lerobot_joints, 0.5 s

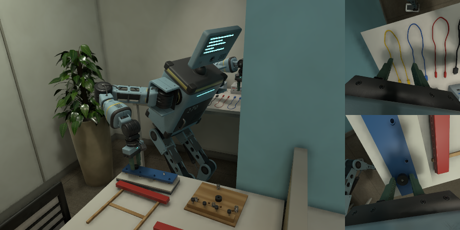R joints 104 134 -95 132 -92 68 -15, 163 -553 812, 1 0 -100, 22 -98 0, 38. L joints 125 145 -75 139 -79 104 -102, 114 521 931, -1 1 -100, -99 13 1, 50. Torso joints 338. Base. Camera 1120 -1198 1547, -67 64 -38, 71 71 -5
{"right_j1.pos": 104.2, "right_j2.pos": 134.0, "right_j3.pos": -94.6, "right_j4.pos": 131.8, "right_j5.pos": -92.2, "right_j6.pos": 68.3, "right_j7.pos": -15.1, "right_grip.pos": 34, "left_j1.pos": 125.1, "left_j2.pos": 144.6, "left_j3.pos": -74.8, "left_j4.pos": 139.3, "left_j5.pos": -79.0, "left_j6.pos": 103.5, "left_j7.pos": -102.1, "left_grip.pos": 46, "t1.pos": 338.3, "forward.pos": 0.0, "left.pos": 0.0, "turn_left.pos": 0.0}

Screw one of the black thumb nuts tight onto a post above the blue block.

{"right_j1.pos": 103.3, "right_j2.pos": 133.8, "right_j3.pos": -94.4, "right_j4.pos": 131.8, "right_j5.pos": -92.2, "right_j6.pos": 67.6, "right_j7.pos": -78.0, "right_grip.pos": 34, "left_j1.pos": 125.1, "left_j2.pos": 144.7, "left_j3.pos": -75.0, "left_j4.pos": 139.4, "left_j5.pos": -79.2, "left_j6.pos": 103.4, "left_j7.pos": -102.1, "left_grip.pos": 46, "t1.pos": 339.5, "forward.pos": 0.0, "left.pos": 0.0, "turn_left.pos": 0.0}
